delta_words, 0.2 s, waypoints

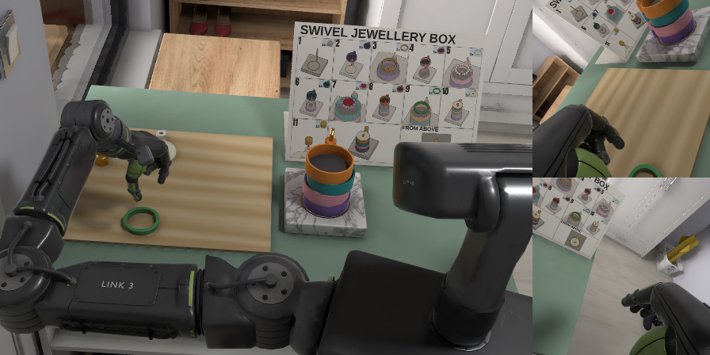R 500 630 770, 0 100 0, 30 0 95, 96, tips 15 -12 123, 21 106 124, 4 106 125, -13 107 122, -28 104 102. L -155 829 934, 1 100 1, -60 1 -80, 28, tips 15 -17 124, 15 -77 126, 6 -44 74, -10 -40 66, -21 -39 60. Base. Camera 951, 4 65 76, 100 -7 0

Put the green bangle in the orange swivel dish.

R right 0 L left 33 down 31 near 7 tipaway 0 open 1t500500500i500500500m500500500r500500500l500500500 B500500500
